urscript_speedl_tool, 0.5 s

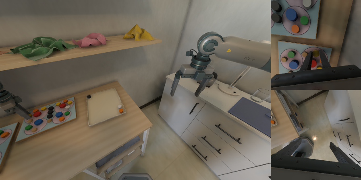R 277 345 373, 0 100 0, 100 0 -1, 128. L -757 551 365, 0 100 0, -73 0 68, 30. Base. Camera 586, 0 65 76, 100 0 0

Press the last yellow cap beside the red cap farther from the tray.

speedl(in_tool([0.001, 0.000, 0.000, 0.00, 0.00, 0.00]), a=5) # right
rq_move(0) # right
speedl(in_tool([0.001, -0.002, -0.002, 0.00, 0.00, 0.00]), a=5) # left
rq_move(165) # left
set_base([0.000, 0.000, 0.000])
